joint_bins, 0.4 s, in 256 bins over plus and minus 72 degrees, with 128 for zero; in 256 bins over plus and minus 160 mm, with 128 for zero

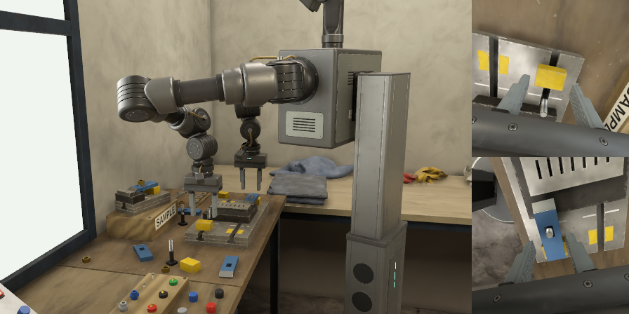R joints 91 -11 -112 112 -69 -8 98, 334 26 119, 1 -1 -100, 92 39 0, 46. L joints 85 43 -118 135 -69 -24 -70, 336 281 93, 1 0 -100, 93 38 0, 59. Torso joints 863. Base. Camera -528 1255 542, 59 -78 -21, -80 -60 -1

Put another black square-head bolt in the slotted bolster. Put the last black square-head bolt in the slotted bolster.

128 127 128 127 128 128 128 106 128 129 128 128 128 128 127 137 128 128 128 131
